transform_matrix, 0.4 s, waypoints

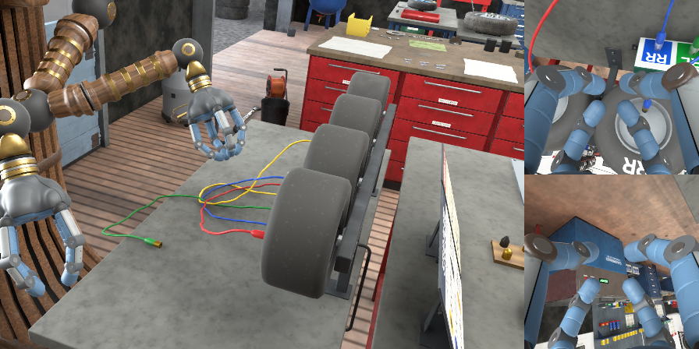R 571 -562 253, 53 -33 -78, 85 16 51, 47, tips 0 -33 179, 33 0 179, 0 33 179, -33 0 179. L 643 18 265, 57 -25 -78, -51 64 -57, 29, tips 0 26 176, 23 0 175, 0 -23 175, -22 0 175. Base. Camera 1064 -1056 829, -25 84 -47, 94 34 10
right matrix: 0.045 0.847 0.529 0.571 0.931 0.156 -0.329 -0.562 -0.361 0.508 -0.782 0.253; gripper: 0.047; thumb: 0.000 -0.033 0.179; index: 0.033 0.000 0.179; middle: 0.000 0.033 0.179; ring: -0.033 0.000 0.179
left matrix: -0.642 -0.510 0.573 0.643 -0.728 0.640 -0.246 0.018 -0.241 -0.575 -0.782 0.265; gripper: 0.029; thumb: 0.000 0.026 0.176; index: 0.023 0.000 0.175; middle: 0.000 -0.023 0.175; ring: -0.022 0.000 0.175
base: 0.000 0.000 0.000

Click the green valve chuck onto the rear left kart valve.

right matrix: 0.045 0.847 0.529 0.571 0.931 0.156 -0.330 -0.562 -0.362 0.508 -0.782 0.253; ring: -0.034 -0.001 0.179
left matrix: -0.672 -0.520 0.527 0.570 -0.717 0.636 -0.287 -0.045 -0.186 -0.570 -0.800 0.239; gripper: 0.041; thumb: 0.000 0.031 0.179; index: 0.031 0.000 0.179; middle: 0.000 -0.031 0.179; ring: -0.031 0.000 0.179
